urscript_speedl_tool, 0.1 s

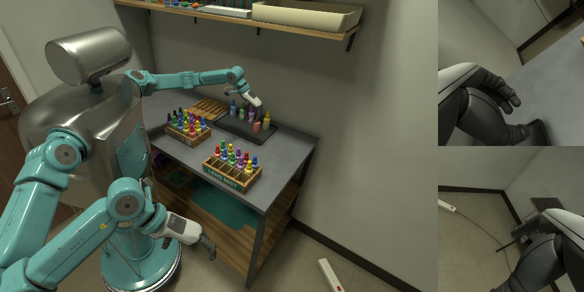R -70 551 285, 0 100 0, 99 0 -14, 96, tips 15 -12 123, 21 106 124, 4 106 125. L 169 589 959, 3 100 0, -90 2 44, 26, tips 15 -26 124, 24 -68 125, 6 -67 125. Base. Camera 752, 1 62 78, 100 -1 0

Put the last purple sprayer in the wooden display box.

speedl(in_tool([0.000, 0.000, 0.000, 0.00, 0.00, 0.00]), a=5) # right
rq_move(0) # right
set_thumb([0.000, 0.000, 0.000]) # right
set_index([0.000, 0.000, 0.000]) # right
set_middle([0.000, 0.000, 0.000]) # right
speedl(in_tool([-0.274, 0.042, 0.002, -0.06, 0.03, -1.09]), a=5) # left
rq_move(185) # left
set_thumb([0.000, 0.000, 0.000]) # left
set_index([0.000, 0.000, 0.000]) # left
set_middle([0.000, 0.000, 0.000]) # left
set_base([0.000, 0.000, 0.00])
